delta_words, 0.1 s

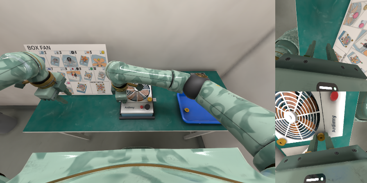R -73 473 248, 0 100 0, 7 0 -100, 24. L -348 423 229, 0 100 0, 4 0 100, 36. Base. Camera 564, 0 85 53, 100 0 0

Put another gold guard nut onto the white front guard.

R down 2 cw 30 close 24 L right 0 tipaway 0 B500500500
